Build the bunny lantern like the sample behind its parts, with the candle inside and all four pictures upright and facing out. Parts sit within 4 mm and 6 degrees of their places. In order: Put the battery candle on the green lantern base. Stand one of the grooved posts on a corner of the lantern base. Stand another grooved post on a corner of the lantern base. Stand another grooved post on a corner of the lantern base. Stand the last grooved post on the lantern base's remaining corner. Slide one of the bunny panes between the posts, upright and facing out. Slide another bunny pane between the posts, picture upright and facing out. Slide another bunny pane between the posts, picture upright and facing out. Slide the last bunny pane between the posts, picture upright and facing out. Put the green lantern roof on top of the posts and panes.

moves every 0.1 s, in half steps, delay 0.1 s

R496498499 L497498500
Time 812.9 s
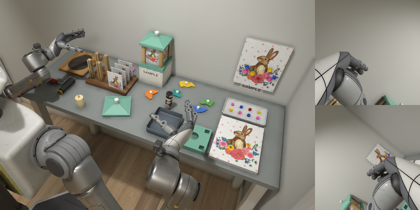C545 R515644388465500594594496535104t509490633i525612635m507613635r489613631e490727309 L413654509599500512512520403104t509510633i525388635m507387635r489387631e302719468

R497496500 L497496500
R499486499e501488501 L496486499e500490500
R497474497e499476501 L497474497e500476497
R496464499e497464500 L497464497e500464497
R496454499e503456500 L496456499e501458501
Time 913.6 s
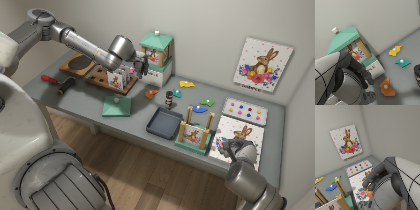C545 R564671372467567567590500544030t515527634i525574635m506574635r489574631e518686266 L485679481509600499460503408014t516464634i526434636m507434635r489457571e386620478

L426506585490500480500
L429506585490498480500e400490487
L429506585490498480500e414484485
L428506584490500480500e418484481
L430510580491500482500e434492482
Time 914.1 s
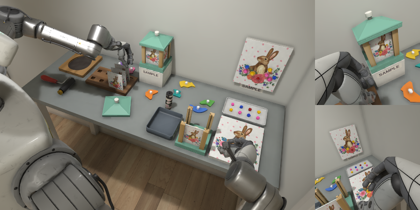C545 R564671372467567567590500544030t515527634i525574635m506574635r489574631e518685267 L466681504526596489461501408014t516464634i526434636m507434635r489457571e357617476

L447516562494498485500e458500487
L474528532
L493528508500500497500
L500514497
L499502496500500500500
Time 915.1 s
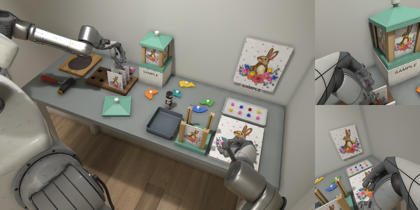C545 R564670372467567567590500544030t515527634i525574635m506574635r489574631e518686267 L458689514534593485461500408014t516464634i526434636m507434635r489457571e347619473

L499530498
L498518497
hold
hold
Li500503500m500502500
Lt501496501i500506500m500505500
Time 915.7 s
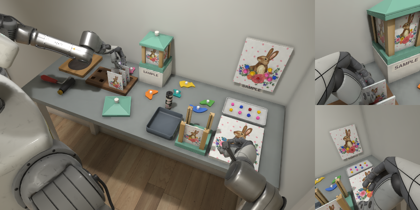C545 R564670372467567567590500544030t515527634i525574635m506574635r489574631e518686267 L458694514535593485461500408014t516464634i526434636m507434635r489457571e348623473

Li499506500m500505500
Lt501495500i499507500m500505500
Lt501494500i500506500m500505500
Lt501494500i500504499m500505500
Lt500497499i499504498m500501499
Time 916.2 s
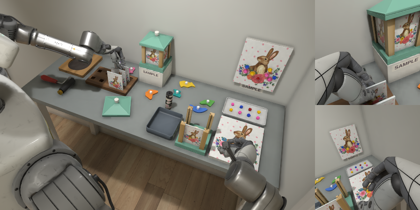C545 R564671372467567567590500544030t515527634i525574635m506574635r489574631e518686267 L458694514535593485461500408001t517459635i526442637m507441636r489457571e348623473

Lt501493497i499505498m500502498r500500499
Lt501487495i499504498m500503498r500500497
Lt502485494i499503498m500503498
L499496498t502486495r500500497
L499480498t501487496r500500497
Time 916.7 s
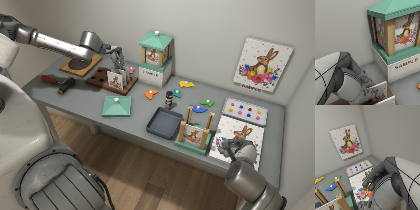C545 R564671372467567567590500544030t515527634i525574635m506574635r489574631e518686267 L458694514535593485461500408000t517460635i525446636m507444634r489457569e348623473

L499460498t501487496r500500497
L499434498500508500500
Re501500504 L499412498500516500500t501487495r500499497e497432502
L500398500502524499500t501487496m499503499
L503390498502530499500
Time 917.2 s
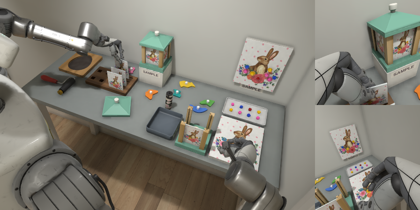C545 R564670372467567567590500544030t515527634i525574635m506574635r489574631e518686267 L458682515534593484456500410000t517460635i525446635m507443634r489456564e346614473

L510396487500536500500t501487496i500502499r500499498
L522408473500538500500t501487495
L540430453502536499500t501487495r500499498
L555454436502536499500t501487496r500499499
L564478425500536500500t501487496r500498499e549496516
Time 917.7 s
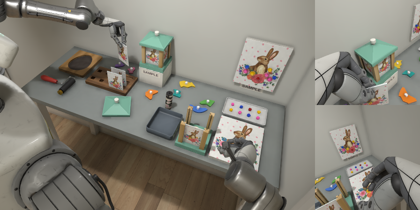C545 R564671372467567567590500544030t515527634i525574635m506574635r489574631e518686267 L463657509528593475430502428000t517460634i526446635m506443634r489455561e347599472

L569492419500534500500t501487496e552502516
L571496417500532500500t501487496m500504498e560510517
L571498417500532497500t501487496e565514517
L571498417500530497500t501487496e568512514
L569498416499530498500t501487496
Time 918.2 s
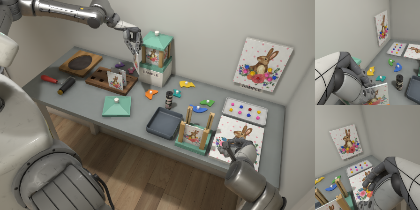C545 R564671372467567567590500544030t515527634i525574635m506574635r489574631e518686267 L481654488520593468411503454000t517460635i526446635m507443634r489453560e361599476

L569496416499532498500t501487496
L571498417500532497500t501487496
L571498417502530499500t501487496
L569498419502530499500t501487496e589508499
L569498416500532497500t501487496
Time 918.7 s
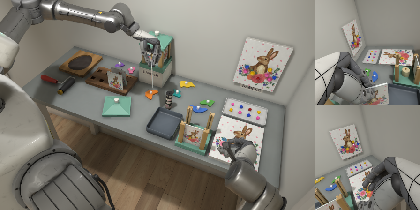C545 R564671372467567567590500544030t515527634i525574635m506574635r489574631e518686267 L500654466510593464402504481000t517460635i526446635m507443634r489453560e381603478

L569498416499532498500t501487496
L569498416499530498500t501487496
L571498417500530497500t501487496
L571496417500532497500t501487496e602514469
L568498417499532498500t501487496e605514464
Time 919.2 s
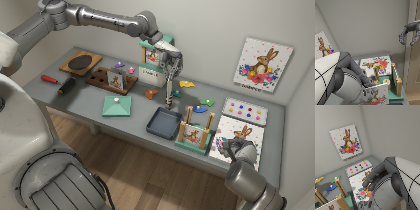C545 R564671372467567567590500544030t515527634i525574635m506574635r489574631e518686267 L520655443501593462401505510000t517460635i526446635m507443634r489453560e406607475

L565498419499530498500t501487496e599518459
L558500427500526497500t501487496i499501499e589518456
L538510451500516497500t501487496
L516522478500508497500t501487496
L499518496t501487496
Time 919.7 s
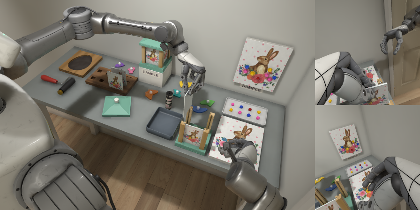C545 R565671372467567567590500544030t515527634i525574635m506574635r489574631e518686267 L536656424492593463406506535000t517459635i525446636m507443634r489453560e429611465

Lt501487496
Lt501487496
Lt501487496
Lt501487496
Lt501487495
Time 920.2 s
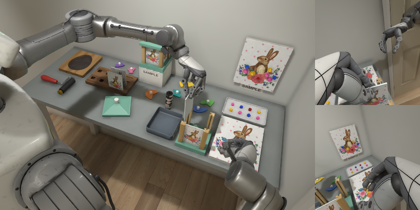C545 R564671372467567567590500544030t515527634i525574635m506574635r489574631e518686267 L536658423492593463407506536000t517459635i525446636m507443634r489453560e430612464

L497498500500498500500t501487495
L498498501500496503500t501487496
L498498501502492506500t501487496
L499500498503490508500t501487496
L499500498503490508500t501487496
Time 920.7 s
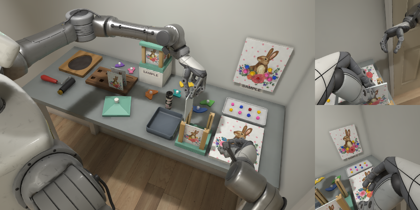C545 R564671372467567567590500544030t515527634i525574635m506574635r489574631e518686267 L537658423491593463406504533000t517459635i525446636m507443634r489453560e431611464

L499498498502492506500t501487495
L499502498502494503500t501487495
L497508500t500487495i500501499
L496510501t500487496i500501499
L494512499t500487496
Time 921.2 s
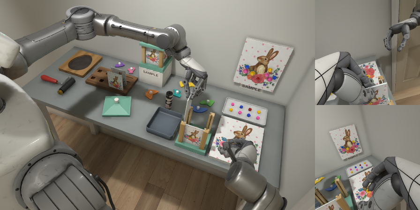C545 R564671372467567567590500544030t515527634i525574635m506574635r489574631e518686267 L537660423489593465404499527000t517459634i525446636m507443634r489453560e431609464

L496510498t500487496m499505498
Lt500486495
L497498500t500487495
Lt500487495
Lt500487495
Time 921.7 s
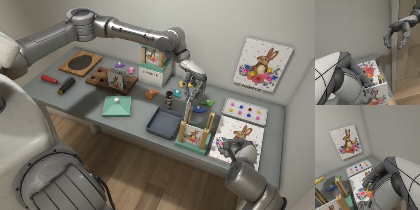C545 R564671372467567567590500544030t515527634i525574635m506574635r489574631e518686267 L537662423489593465404499527000t517460634i525446636m506444634r489453560e431611464

L496506501t500487496
L496522501t500487496
L497540500499502498500t500486495
L497556500t500486495e510534493
L496564501t500486495e505534494
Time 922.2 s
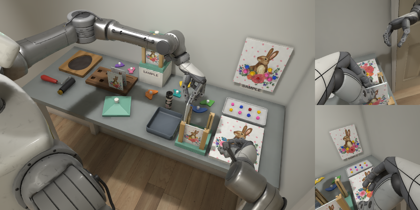C545 R564671372467567567590500544030t515527634i525574635m506574635r489574631e518686267 L537667423489593464404499528000t517460634i525446636m506444634r489453560e432614463

L494566499t500487496
L494564499500502497500t500487496
L496560498t500487496m500504497
L497552500t500486495
L496536498t500487495
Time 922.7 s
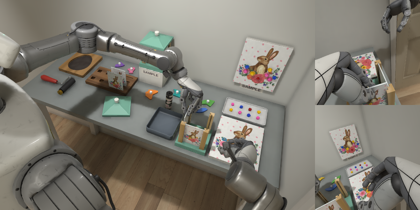C545 R564671372467567567590500544030t515527634i525574635m506574635r489574631e518686267 L537684423490593464404501529000t517460634i525446636m506444634r489453560e432624462

L497518500t500487496m500504498
L496506501t500487496
Lt499487496
Lt499487496
Lt499487496
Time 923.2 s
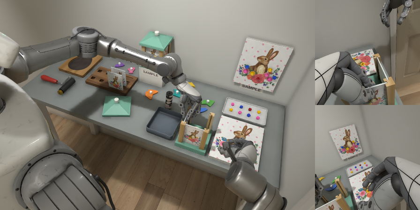C545 R564671372467567567590500544030t515527634i525574635m506574635r489574631e518686267 L537690423490593464404501529000t517459634i525446636m507443634r489453560e432628461

Lt500493498i500501500m500502499
Lt500500499i500499500m500501500
Lt500501500m500499500
Li500499500
Lt500499500i500497501m500498500
Lt500500499i501495501m500498500
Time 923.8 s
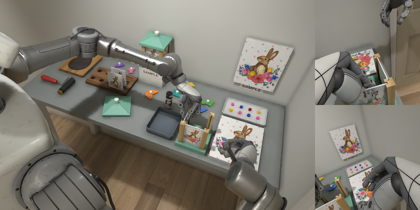C545 R564671372467567567590500544030t515527634i525574635m506574635r489574631e518686267 L537690423490593464404501529001t516463635i525447635m507443634r489453560e432628461

Lt500503499i501489502m500495500
Lt499505499i500492498m500494500r500502505
L497498500t499503500i501487500m500495501
Lt500500501i500494498r500501506
L497488500t500498500m500499501r500501506
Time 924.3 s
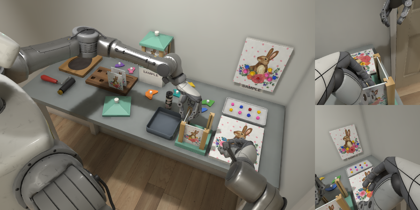C545 R564671372467567567590500544030t515527634i525574635m506574635r489574631e518686267 L537690423490593464404501529013t516466634i525438635m507436634r489455564e432628461

L497470500t500498500i500501500r500501505
L484454509500508500500m500499500r500501504e499478506
L465448526500520500500e488478511
L448454541500530500500e482484513
L438466551500536500500
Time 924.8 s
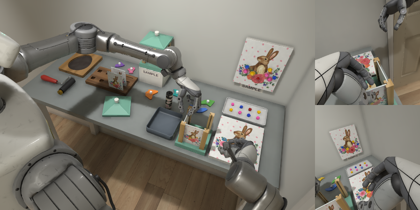C545 R565671372467567567590500544030t515527634i525574635m506574635r489574631e518686267 L534682425488593465406501535013t516464634i525435636m507434635r489456571e430624463

L433480555500538500500
L430490557502540499500
L429498558503540500500
L429498558504540499500e488498507
L429498555503540498500e488494507
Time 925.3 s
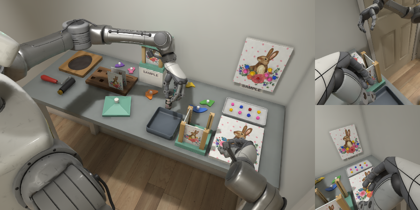C545 R564671372467567567590500544030t515527634i525574635m506574635r489574631e518686267 L517678441478594473423501564013t516464634i525435636m507434635r489456571e423624467

L429498555504538495500e484496509
L431498554505538494500
L427498557507538492500
L428500554506538491500
L430500553507536490500
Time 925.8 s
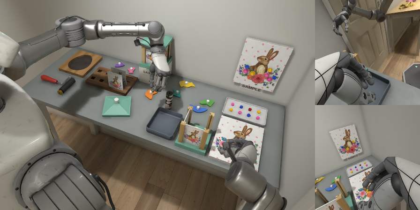C545 R564671372467567567590500544030t515527634i525574635m506574635r489574631e518686267 L499677456477596486450501587013t516464634i525435636m507434635r489456571e416623471

L431502551508536487500e467498512
L433502550505536484500e462496513
L434504549504534482500e460498513
L434504549504532482500
L434504549503532480500
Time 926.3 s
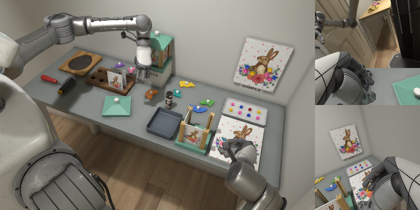C545 R564671372467567567590500544030t515527634i525574635m506574635r489574631e518686267 L482678470488599497481501598013t516464634i525435636m507434635r489456571e403622475

L436504548501532482500
L437504549500532480500
L439506548500532480500
L437506549498532481500e468500504
L437504549496532481500
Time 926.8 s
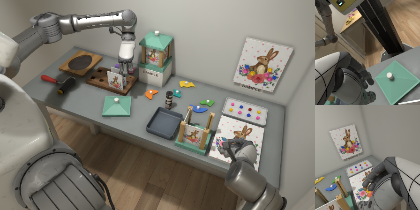C545 R564671372467567567590500544030t515527634i525574635m506574635r489574631e518686267 L466680484507600499511500599013t516464634i525435636m507434635r489456571e389624477

L437506549496532481500
L442508546496530481500e481502502
L453516538496524485500e491492502
L476528518498512494500e508496501
L491528504500504500500
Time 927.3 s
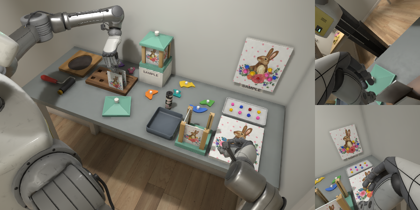C545 R564670372467567567590500544030t515527634i525574635m506574635r489574631e518686267 L452683496523597490537500593013t516464634i525435636m507434635r489456571e381623478

L499514498
L499502498502500499500
hold
L498498497500500500500
hold
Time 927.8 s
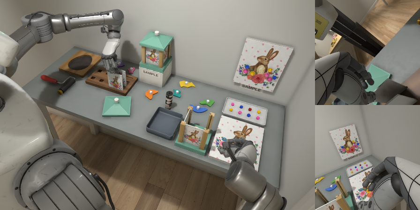C545 R564671372467567567590500544030t515527634i525574635m506574635r489574631e518686267 L451686497524597490539500592013t516464634i525435636m507434635r489456571e381623478

L499500498
L500514497
L499528496
L499534496
L498532497
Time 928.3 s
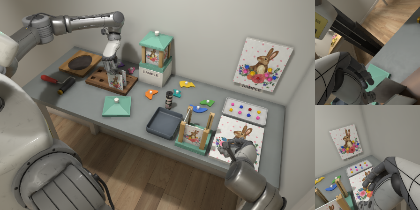C545 R564671372467567567590500544030t515527634i525574635m506574635r489574631e518686267 L451690497524597489539500592013t516464634i525435636m507434635r489456571e382625477

L498518497
L498504497
hold
L499498498t500499500i500502500m500501500
Lt501495500i500505500m500504500
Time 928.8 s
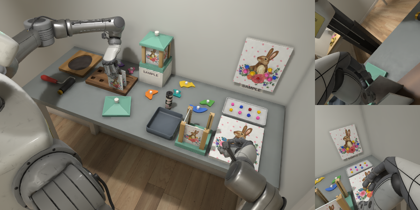C545 R564671372467567567590500544030t515527634i525574635m506574635r489574631e518686267 L451694497524597490539500592013t516464634i525435636m507434635r489456571e382628477

Li500506500
Lt501496500i500506500m500504500
Lt501496500i500506499m500504500
Lt501496500m500504500
Lt500501500i500501500m500504500
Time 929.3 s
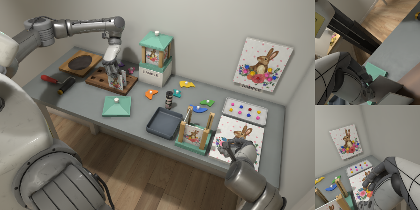C545 R564671372467567567590500544030t515527634i525574635m506574635r489574631e518686267 L451694497524597490539500592002t517459634i526442636m507440635r489456571e382628477

Lt500499499i499501499m500499500
Lt501493498i499504499m500501499r500500499
Lt501488496i499505498m500503498r500500497
L499494498t501487496i499507498m499505498
L499480498t501489496i498507497r500500497
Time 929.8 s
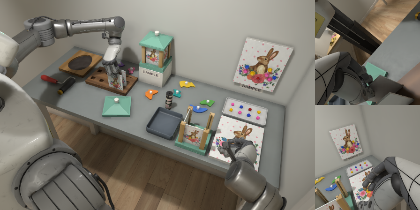C545 R564671372467567567590500544030t515527634i525574635m506574635r489574631e518686267 L451694497524597490539500592000t517457634i526443636m507442635r489456569e382628477

L502462496500498500500t501489496r500500497
L522448479500488500500t501489496m500504498r500500497
L544440459500478500500t501489497r500500497e506474505
L564440445500470500500t501489497r500499497e511474504
L573442441498466501500t501489497r500499497e517480502
